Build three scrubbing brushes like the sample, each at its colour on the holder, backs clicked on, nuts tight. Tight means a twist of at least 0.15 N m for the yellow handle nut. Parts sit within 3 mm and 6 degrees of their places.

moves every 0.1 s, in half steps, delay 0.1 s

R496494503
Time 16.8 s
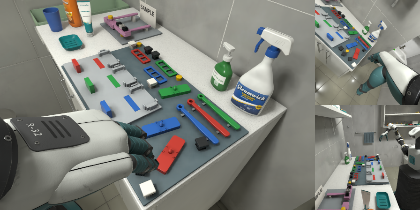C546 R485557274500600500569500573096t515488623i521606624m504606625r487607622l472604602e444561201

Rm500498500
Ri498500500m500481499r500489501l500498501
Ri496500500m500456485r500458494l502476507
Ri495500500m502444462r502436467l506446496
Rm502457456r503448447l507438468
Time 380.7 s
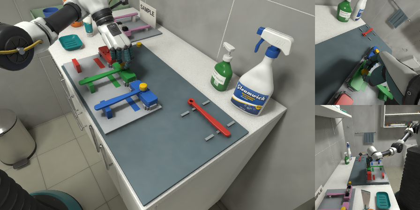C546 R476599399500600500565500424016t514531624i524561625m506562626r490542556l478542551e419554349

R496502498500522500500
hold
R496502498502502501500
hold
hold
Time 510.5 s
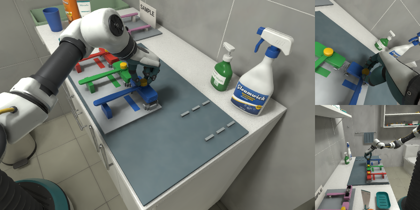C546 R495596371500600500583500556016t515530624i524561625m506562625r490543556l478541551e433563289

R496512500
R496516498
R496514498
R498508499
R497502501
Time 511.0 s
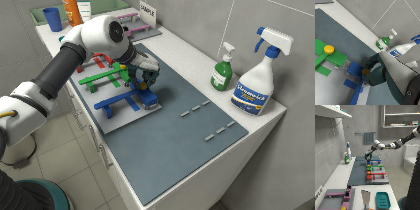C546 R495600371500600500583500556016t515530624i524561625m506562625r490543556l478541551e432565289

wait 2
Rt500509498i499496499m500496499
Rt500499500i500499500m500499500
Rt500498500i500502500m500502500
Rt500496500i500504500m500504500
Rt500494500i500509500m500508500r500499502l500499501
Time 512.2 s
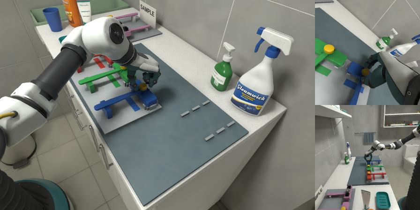C546 R495600371500600500583500556034t515522624i524570625m506571626r490541562l478540555e432565289

Rr500500502l501500504
Rt500499500r500500502
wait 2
R497490501
R497480501t499500500
R497472501t500502500
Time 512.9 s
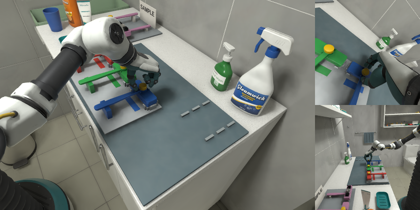C546 R495600371500600500583500556035t515521624i524570625m506571626r490541566l479539560e432565289

R498470499
R498474499t500502500
R497484501
hold
hold
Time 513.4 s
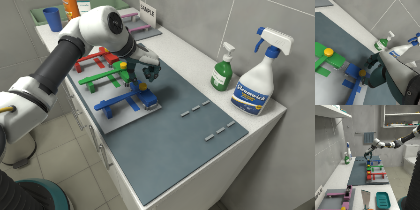C546 R495595371500600500583500556033t515523624i524570625m506571626r490541566l479539560e434563288

hold
R498496499501510498500
R498496499500522500500
R497496501500542500500
R496498503500560500500
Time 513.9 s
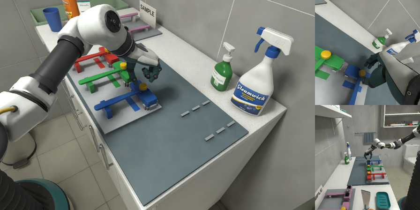C546 R495595371500600501589500546033t515523624i524570625m506571626r490541566l479539560e433564290

R495500502498570499500
R496504500497570501500
R497514501497554501500
R497520501498536499500
R496516498
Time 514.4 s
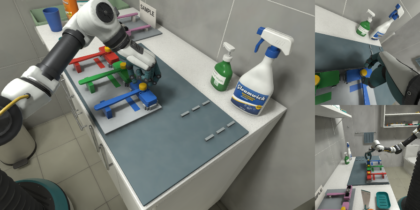C546 R495597371500600500600500494033t515523624i524570625m506571626r490541566l479539560e424573309

R497504496500506500500
hold
hold
hold
R498500499t500505500i500494500m500493500
R496506498501500498500t500502500i500499500m500498499
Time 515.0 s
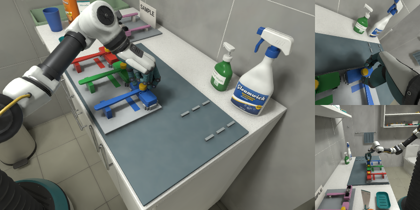C546 R495599371500600500599500489032t515523624i524570625m506571626r490541566l479539560e423574312

R496506498t501511498i499495499m500494498r500500498l500500498
Rt500504500i500495500m500495500r500499500l500499500
Ri500496500m500496500l500500501
Rt500498500i500501500m500501500r500500501l500500501
Rt501511497i499497499m500497498r500501499l500501499
Rt502522492i498492497m500492496r500500497l501500497
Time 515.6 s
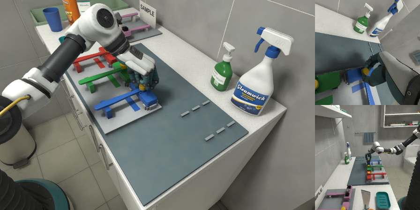C546 R495600371500600500599500489021t515528624i524565625m506564625r490540566l478539560e422574311

R498498499t502526490i498487496m500488495r500500497l501500497
R498500499t502523491m500488495r500500497l501501497
R498502499t502523491i498486495m500486494r500500497l501500497
R498504499500502500500r500500497l500500498
R498504499500514500500i498487496r500500497l500500498
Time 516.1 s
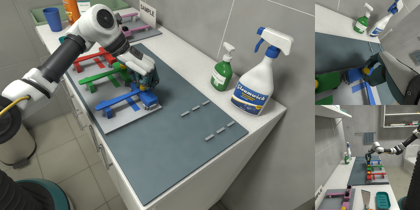C546 R495600371501600500599499489016t516532623i523564625m506564624r490540562l479540556e422575311

R496502500499530502500m499488495r500500497l500500498
R496502500499538502500
R496502498499542502500t503524490r500501498l500501498
R496502498500544500500
R495502496500544500500
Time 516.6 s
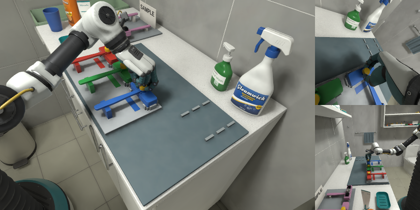C546 R495601371501600500594500466015t512532623i524562624m505563624r490540558l479540553e420574320

R495500496499544502500t508524491m500487495r499501499l500501499
R495500496497542501500
R495500497497528501500t511524491r499501499l500501499
hold
Rt513524491r500502499
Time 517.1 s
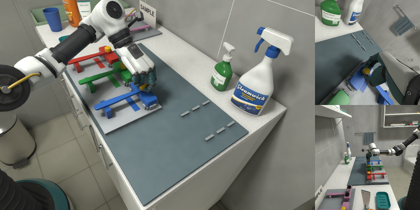C546 R495601371501600500578499437015t508533622i524561624m506564624r490542557l478542551e419570330

hold
Rt514524490
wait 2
R495500497500516500500t514524490
R495500497500532500500
R496500498500540500500t515524490
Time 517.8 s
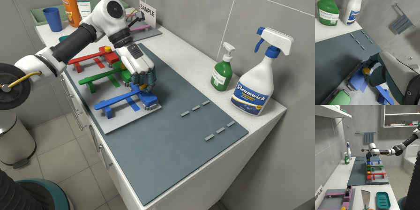C546 R495601371501600500575499434015t510533622i524562625m506564624r490543556l478542551e419569331

R498500499500540500500i497486495
R498500499499528502500
Rt516524491
hold
hold
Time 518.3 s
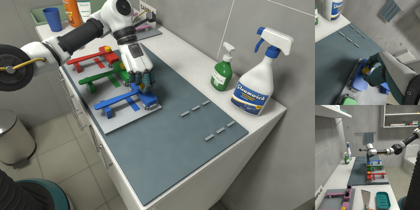C546 R495601371500600499556499417015t514533623i524562625m505562624r490543556l478542551e420563339

hold
R495500497500516500500t507525490i497488496m500489495
R495500497500532500500
R495500497500542500500
R495500497502540501500
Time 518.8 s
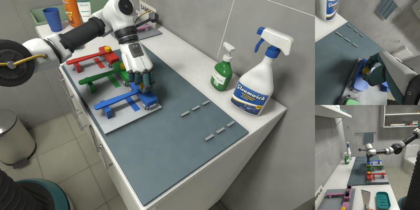C546 R495601371501600499548499412015t517532623i524562625m505563624r490543556l478542551e421560342

R493500496502526501500
hold
R491500496499506502500
Rt506525490i497488496m500483494
Rt500523491m500484494
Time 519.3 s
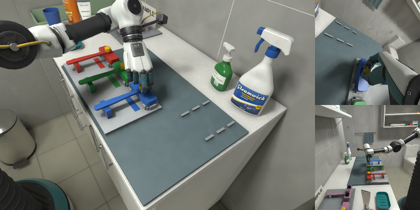C546 R496601371500600500531500405011t523535623i524559624m505563624r490543556l478542551e422553346

hold
Rt499524490m500483493
hold
Rt498523491m500484494
Rt499512496i499495498m500492497
Rt501500500i501500500m500499500
Rt500499500i500502500m500502500
R490500497500500500500m500501500
hold
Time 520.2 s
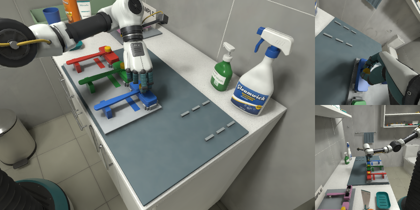C546 R496601371500600500530500405014t523533624i524560624m505565625r490543556l478542551e422553347

R491498496500498500500
R493498496500496500500i499498499
R495496497500494500500i499497499
R494496499i499496499m500498499
Rt498502499
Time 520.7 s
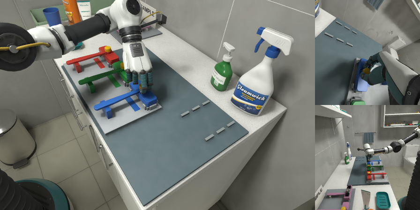C546 R495601371501600500533499406016t523532624i524562624m505564625r490543556l478542551e422555346

Ri499496499m500498500
Ri499495499
Rm500498500
Rt497494500i500503500m500506500r500499501l500499501
Rt493492500i500506500m501508500r500499502
Rt491490500i500508500m501509500r500498506l501498505
Rt494494500i500507500m501504500r500499504l501499503
Rt498498501i500504501r500499507l501499506
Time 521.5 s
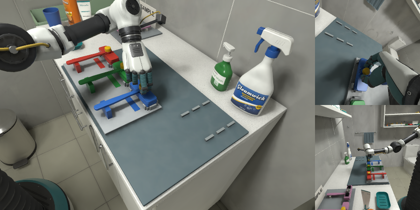C546 R495601371501600499533499406028t517525623i523567625m506570625r490542558l478541553e422555346

Rr500499505
R497494496l500499504
R497492496l500500502
R496490498500496500500r500500501
R498486499500484500500
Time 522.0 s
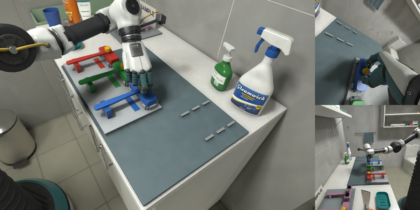C546 R495601371500600500533499406033t515523624i523571626m506571625r490540565l478539559e422555345

R498484499500466500500
R499486497500442500500
R497492496500424500500
R497494496500414500500
R496494498502404501500
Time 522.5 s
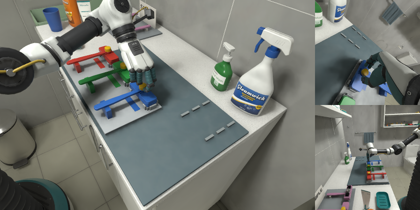C546 R495599371500600499566499425033t515523624i523571626m506571625r490540566l478539560e420566335

R496494498500412500500
R496494498500436500500
R497496501500464500500
R497496501502484501500
hold
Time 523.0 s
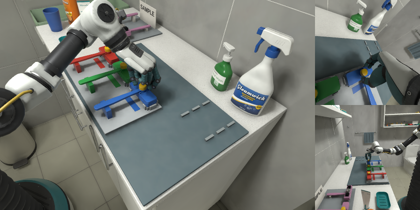C546 R495599371500600499598500479033t515523624i523571626m506571625r490540566l478539560e422574316

hold
hold
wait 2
R496502500t500505500i500494500m500494501
R495508502m500489501
Rt500505500i500494500m500490500
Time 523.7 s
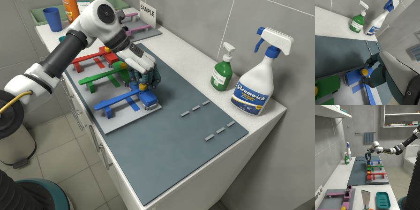C546 R495599371500600500598500481031t515524624i523570626m506571625r490540566l478539560e422574315

Rt500505500i500494500
Rt500504500m500499499
Rt500505499i500497499m500495498
Rt502518494i499491496m499489495r500500498l501500498
R496498498t502524491i498488495m499486494r500500497
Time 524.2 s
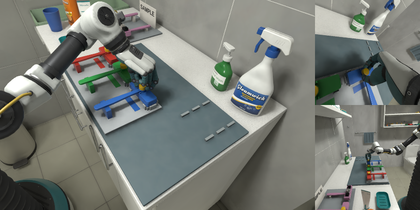C546 R495600371500600500598500481019t515529625i524563626m506563626r490540566l478539560e421574315

R496500498l501500497
R496500498t502523491r500500497
R496502498m500487494r500500497l501500498
R498502499500504500500l500500498
R497502501500518500500t502526490i498487496m500485494r500500497l500500498
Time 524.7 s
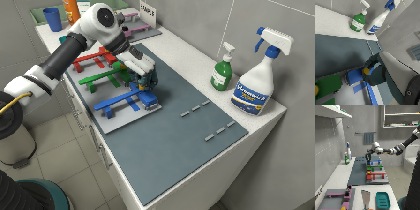C546 R495601371500600500598500481016t516531624i523561625m506562625r490540561l479539556e421575314

R497502501500534500500t503529488i498486495m499484493l500500498
R497502501500544500500t504533485i498485494m499482492r500501497l500501498
R497502501499548502500t505532486l500501498
R497502501499548502500t507531486i497487495m499482492r500501498l500501498
R497502501500544500500t509529487i497489496m498483492
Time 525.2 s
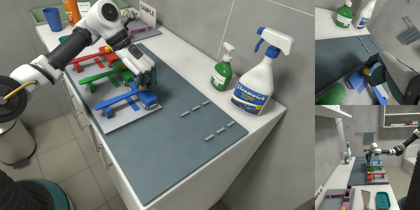C546 R495601371501600500587499451014t510531623i525559624m508563625r490541558l479540553e420573324

R496502500500528500500t511527489i497491497m498485494r500501499l500501499
Rt513525490m498484493l500501499
Rt514524491i497491497m498484493r499501499
Rt515524491r499501499
Rt515523492i498491497
Rr500501499
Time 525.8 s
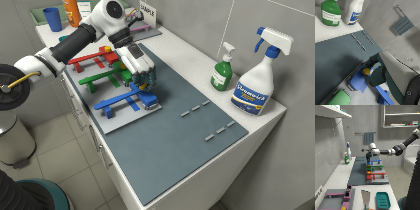C546 R495601371501600500578499438015t510531623i524560625m507563625r490542556l478542551e419570331

hold
Rt515523492m498485494
hold
R496502498500508500500t516524491i497490496m499485493
R498502499500520500500
R497502501499528502500
R497502501499532502500t515527489i498489496m499484493
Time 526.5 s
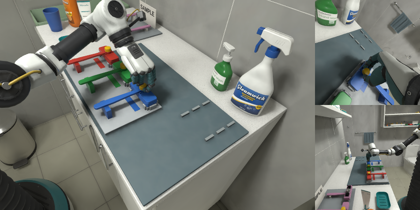C546 R495601371501600500573499432015t517531624i523560624m507562625r490543556l478542551e419569332

R494500499500526500500t505528488i498489496m499483492
Rt497522490i498489496m499481491
Rt492510496i499491497m499486494
Rt491506498i499492498m498488496
Rt490502500i500495499m497491497
